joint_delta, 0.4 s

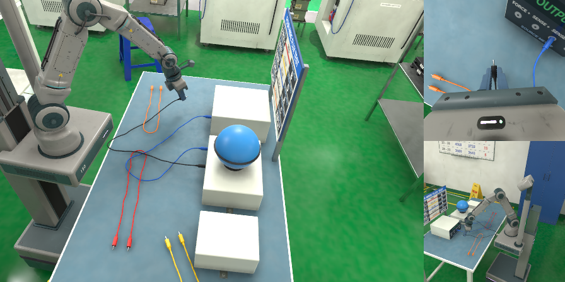R joints -44 24 -3 113 4 25 -4, 451 352 83, 23 22 -95, 68 -74 -1, 11. Torso joints 443. Base. Camera 714 -713 904, -7 71 -71, 98 18 7

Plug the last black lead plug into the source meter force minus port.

R496499416506497494605489 B500500500
